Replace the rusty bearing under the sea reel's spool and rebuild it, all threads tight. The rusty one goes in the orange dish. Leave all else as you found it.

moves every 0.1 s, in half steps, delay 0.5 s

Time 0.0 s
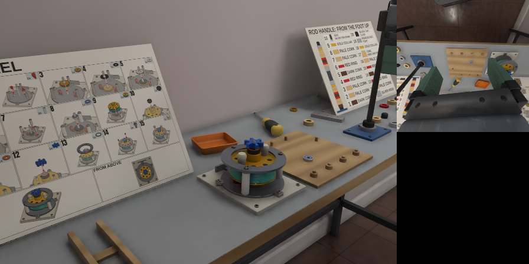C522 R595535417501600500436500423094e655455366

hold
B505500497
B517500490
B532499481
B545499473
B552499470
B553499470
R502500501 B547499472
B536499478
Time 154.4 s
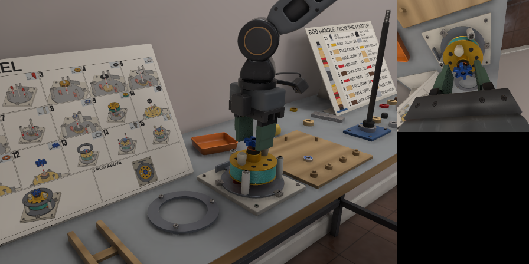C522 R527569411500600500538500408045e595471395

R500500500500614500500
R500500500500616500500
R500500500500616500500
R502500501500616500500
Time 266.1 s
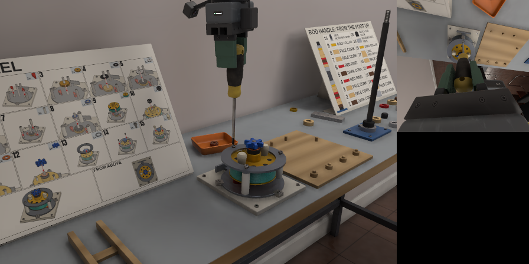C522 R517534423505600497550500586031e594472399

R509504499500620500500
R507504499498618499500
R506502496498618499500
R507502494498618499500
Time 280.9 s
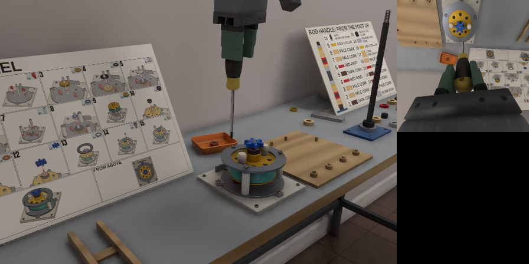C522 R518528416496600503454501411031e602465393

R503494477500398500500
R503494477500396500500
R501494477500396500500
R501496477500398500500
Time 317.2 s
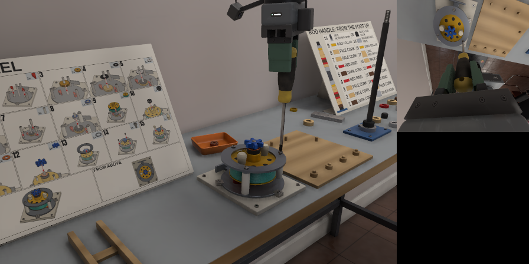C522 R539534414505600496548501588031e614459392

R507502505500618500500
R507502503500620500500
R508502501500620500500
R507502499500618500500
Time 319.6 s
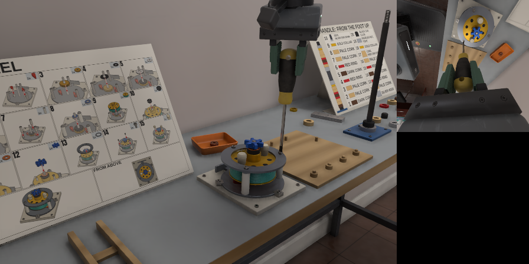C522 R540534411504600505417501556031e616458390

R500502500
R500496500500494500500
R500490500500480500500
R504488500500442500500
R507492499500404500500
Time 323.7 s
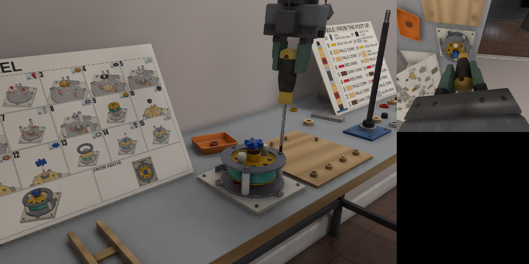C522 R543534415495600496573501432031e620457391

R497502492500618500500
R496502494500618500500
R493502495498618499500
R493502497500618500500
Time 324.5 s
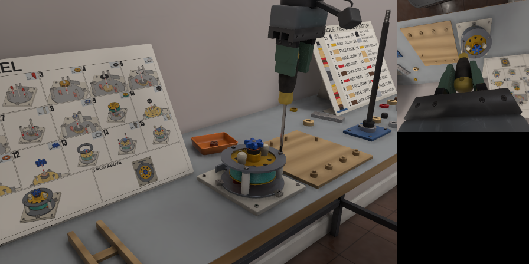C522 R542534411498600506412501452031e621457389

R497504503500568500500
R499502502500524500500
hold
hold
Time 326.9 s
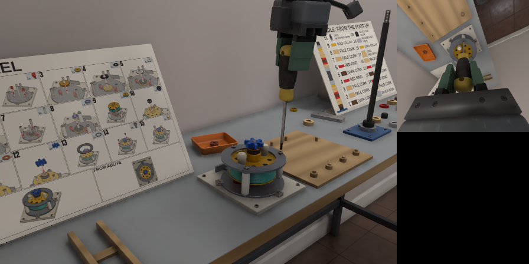C522 R543533414494600498544501410031e622456390

R494500498499382502500
R493500495499384502500
R493500495500384500500
R495502496502392501500
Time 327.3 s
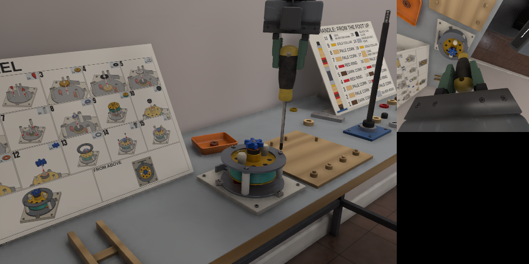C522 R541533415499600494599501488031e618458391

R497506497502432501500
R501510498500484500500
R503508503498546499500
R504504506500594500500
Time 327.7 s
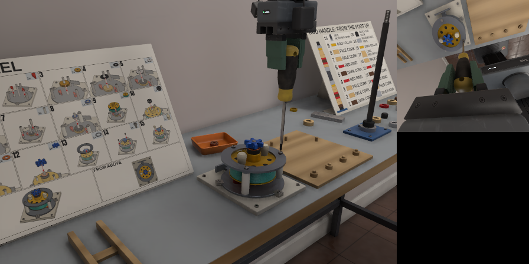C522 R540533414504600494572501569031e615459392

R507502505500614500500
R507502505500618500500
R507502503500620500500
R508502501500618500500
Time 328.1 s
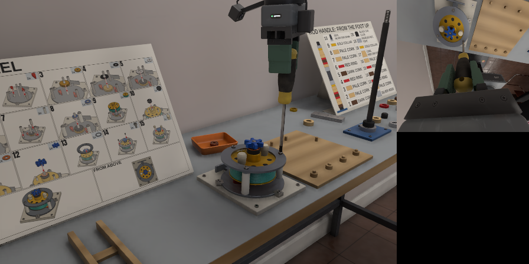C522 R540534414504600495561501579031e614459392

R507502499500618500500
R507502499498618499500
R506502496498618499500
R505502493500618500500
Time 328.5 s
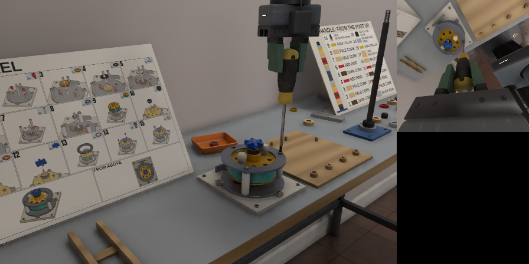C522 R541534415499600494600501503031e618458392

R503502493500618500500
R500502494498618499500
R499502493498618499500
R499502491500618500500
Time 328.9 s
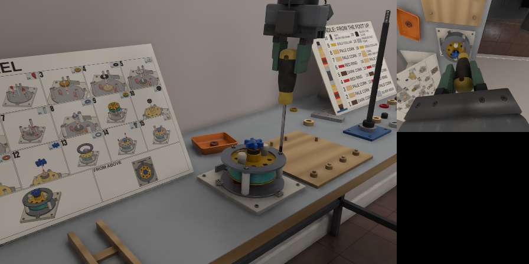C522 R543534414494600497565501424031e621457390

R497502492500618500500
R496502494498618499500
R493502495498618499500
R493502497500618500500
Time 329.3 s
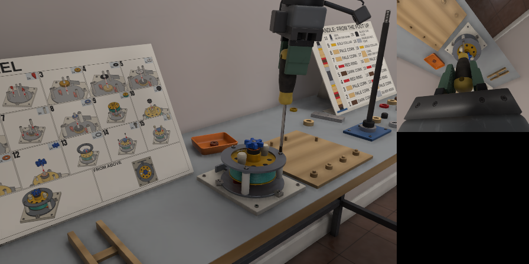C522 R543534413494600502482501402031e622456389

R492504499500618500500
R494504500499620502500
R493504501499620502500
R492504503500610500500
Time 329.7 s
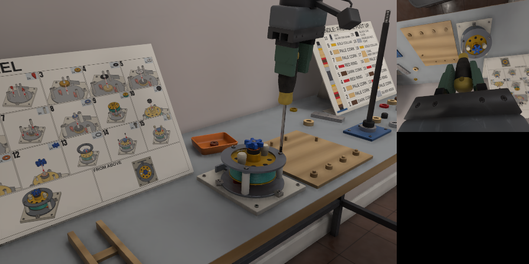C522 R542534411498600506412501453031e621457389

R495504502500568500500
R499502502500524500500
hold
hold
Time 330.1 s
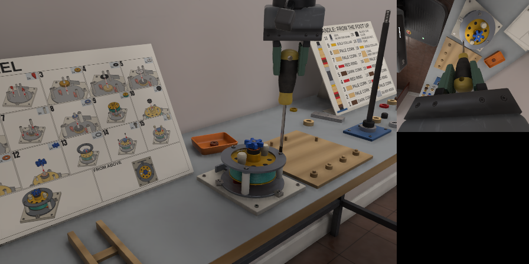C522 R541534411503600506404501529031e618458389

R500496500500494500500
R500490500500480500500
R503488499500442500500
R505492498500404500500
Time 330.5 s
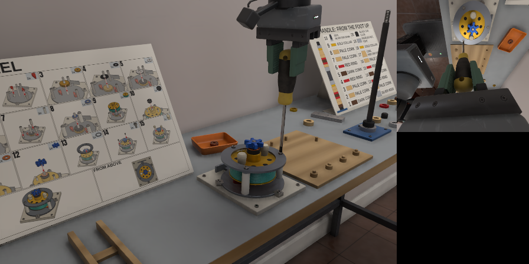C522 R540534411505600504424501565031e616459390

R507496499500386500500
R509500499500384500500
R508500501502384501500
R507500503502384501500
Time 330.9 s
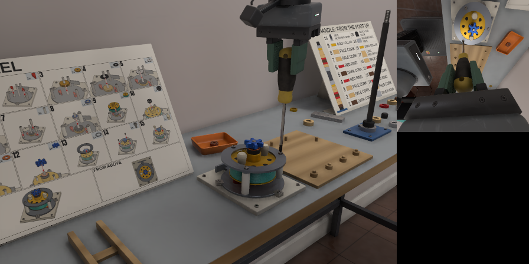C522 R540533411504600504417501556031e616458390

R507500505500382500500
R506500507500382500500
R505498509502384501500
R503500508503384499500
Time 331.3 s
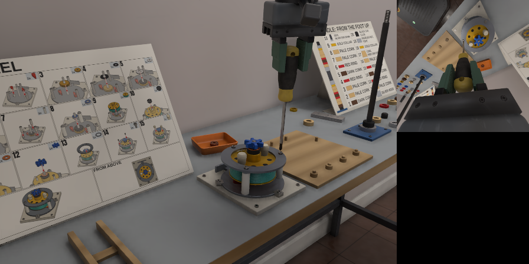C522 R542533411499600506407501464031e621457388

R499500508501382498500
R497500507500382500500
R497500507500382500500
R497500507502384501500
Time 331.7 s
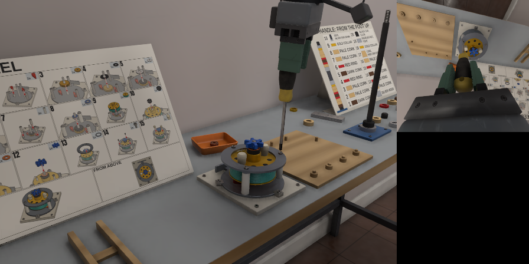C522 R543533412494600503468501405031e623456389

R493500506502384501500
R492500503500382500500
R493500501500382500500
R493500501500384500500
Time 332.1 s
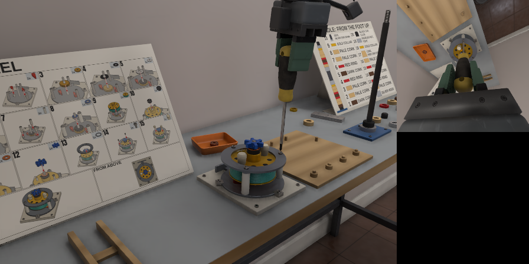C522 R543533414494600497554501416031e622457390

R492498499500384500500
R493500497499382502500
R493500495501382503500
R496500494502392501500
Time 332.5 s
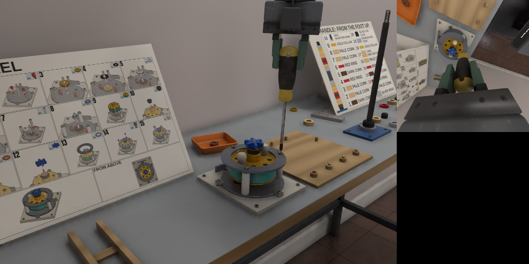C522 R541533415498600494599501488031e618458391

R497506497500432500500
R500510500500484500500
R503508503500546500500
R505504504500594500500
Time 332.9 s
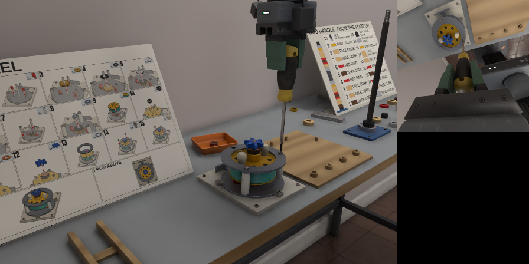C522 R540533414503600495572502570031e615459392

R507502505500614500500
R507502505498618499500
R507502503498620499500
R508502501500618500500
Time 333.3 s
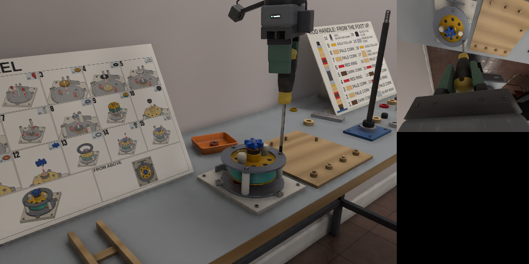C522 R540534414504600495561501579031e614459392

R508502497500618500500
R506502496500618500500
R504502495498618499500
R504502495498618499500
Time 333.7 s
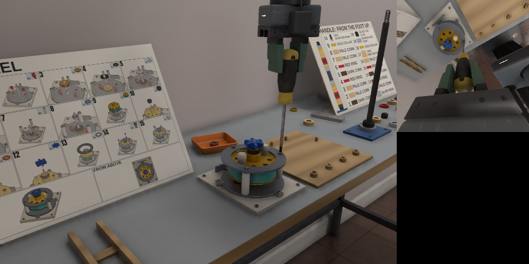C522 R541534415499600493600501503031e617458392

R503502493500618500500
R501502492500618500500
R500502494500618500500
R499502493499618502500
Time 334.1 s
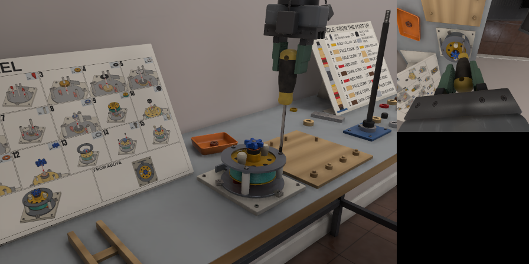C522 R543535414494600497565501424031e621457390

R496502494499618502500
R493502495498618499500
R493502495498618499500
R493502495500618500500
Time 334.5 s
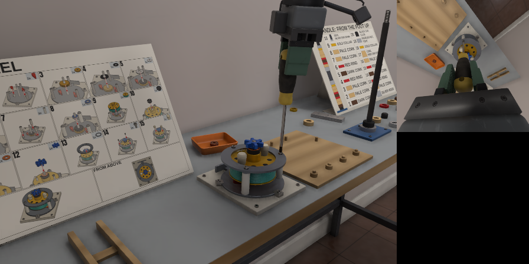C522 R543535413494600502493502400031e622456389

R492504499500618500500
R493504501500618500500
R493504501500618500500
R494504504500610500500
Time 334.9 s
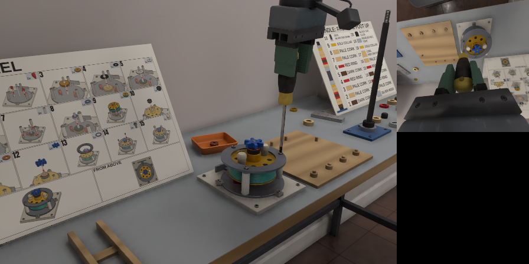C522 R542535411498600506418502443031e621457389

R497502503500570500500
hold
R500502500500504500500
hold
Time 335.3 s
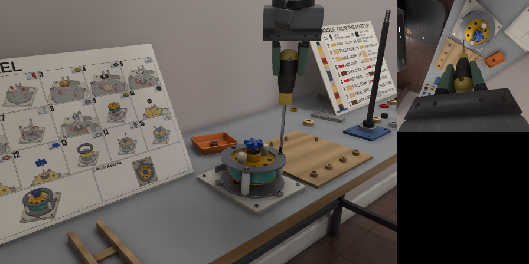C522 R540535411504600505408501539031e617458389

R500502500500498500500
R500496500500492500500
R500490500500480500500
R503488499500442500500
